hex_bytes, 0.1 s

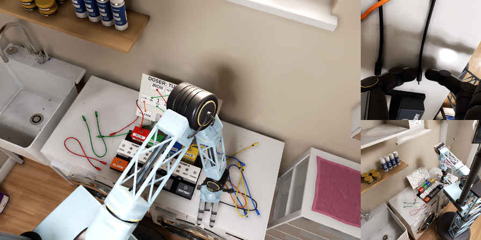R 198 1387 310, -3 99 -9, -12 -10 -99, 15, tips 0 -20 158, 30 124 157, 0 18 160, -30 124 157. Base. Camera 1401, 4 88 48, 100 -5 0

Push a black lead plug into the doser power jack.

7EF80981A800800800E79800800800800800800800800800800800800800800800
